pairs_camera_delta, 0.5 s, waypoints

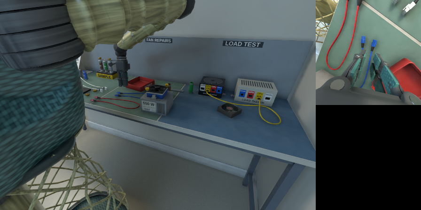R -232 -146 1032, 0 94 33, 11 -33 94, 22. Base. Camera 1318, -2 -86 -50

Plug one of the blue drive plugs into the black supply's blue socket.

position x=-16 y=+42 z=+27 rotation rx=-1.0 ry=-1.7 rz=-0.3 | base forward=+0 left=+0 turn_left=+0.0
